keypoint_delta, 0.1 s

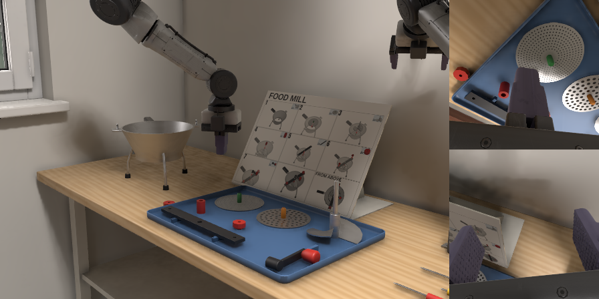R 441 70 1187, 28 70 66, 92 0 -38, 94. L -8 308 1326, 0 100 0, 97 0 -25, 0. Base. Camera 447, 0 23 97, 100 0 0

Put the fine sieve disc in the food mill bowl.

R500500500 L503504496499499499500499500 B500500500
